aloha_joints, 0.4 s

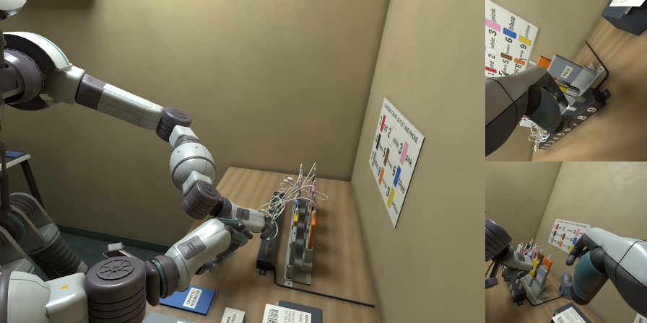R joints 14 76 -18 114 -30 8 111, 636 -342 282, 47 50 -73, 70 29 65, 8, tips 24 38 133, 26 79 135, 8 54 93. L joints 76 13 -92 89 9 -87 62, 737 -88 99, 28 44 -86, -95 25 -18, 10, tips 21 -37 153, 23 -80 154, 9 -55 92. Torso joints 542. Base. Camera 610 -799 718, 10 89 -44, 99 -10 2
[1.328, 0.221, -1.614, 1.545, 0.155, -1.519, 1.083, 0.09, 0.021, -0.037, 0.153, 0.023, -0.080, 0.154, 0.009, -0.055, 0.092, 0.239, 1.328, -0.316, 1.981, -0.519, 0.138, 1.938, 0.07, 0.024, 0.038, 0.133, 0.026, 0.079, 0.135, 0.008, 0.054, 0.093, 0.542, 0.000, 0.000, 0.000]

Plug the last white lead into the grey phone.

[1.329, 0.264, -1.634, 1.639, 0.149, -1.540, 1.081, 0.09, 0.021, -0.036, 0.153, 0.023, -0.080, 0.154, 0.009, -0.055, 0.092, 0.513, 1.366, -0.609, 2.030, -0.492, -0.065, 1.989, 0.07, 0.024, 0.037, 0.133, 0.026, 0.079, 0.135, 0.008, 0.054, 0.093, 0.542, 0.000, 0.000, 0.000]
